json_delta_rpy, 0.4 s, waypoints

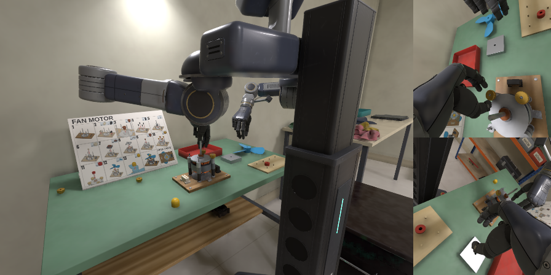R 319 -194 151, 0 0 -100, -34 94 0, 40, tips 15 19 124, 24 74 125, 6 74 125, -10 41 66, -21 39 59. L 355 31 136, -1 12 -99, -52 85 11, 27, tips 15 -26 124, 24 -68 125, 6 -68 125, -10 -40 66, -22 -39 59. Base. Camera -312 503 388, 78 -58 -26, -60 -80 -2

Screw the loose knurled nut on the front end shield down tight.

{"right": {"position": {"x": 0.0, "y": 0.0, "z": 0.1}, "thumb": {"thumb_x": 0.1, "thumb_y": 0.0, "thumb_z": 0.0}, "index": {"index_x": 0.0, "index_y": 0.1, "index_z": 0.0}, "middle": {"middle_x": 0.0, "middle_y": 0.1, "middle_z": 0.0}, "ring": {"ring_x": -0.1, "ring_y": 0.0, "ring_z": -0.9}, "little": {"little_x": 0.8, "little_y": 0.1, "little_z": 0.1}}, "left": {"position": {"x": 0.5, "y": -0.8, "z": -23.4}, "rotation": {"roll": 0.0, "pitch": -0.1, "yaw": -0.1}, "thumb": {"thumb_x": 0.4, "thumb_y": 0.4, "thumb_z": 0.1}, "index": {"index_x": -0.3, "index_y": -0.4, "index_z": 0.2}, "middle": {"middle_x": 0.0, "middle_y": 0.1, "middle_z": 0.0}, "ring": {"ring_x": 0.0, "ring_y": 0.0, "ring_z": 0.1}, "little": {"little_x": 0.4, "little_y": -0.1, "little_z": -0.6}}, "base": {"forward": 0.0, "left": 0.2, "turn_left": 0.0}}
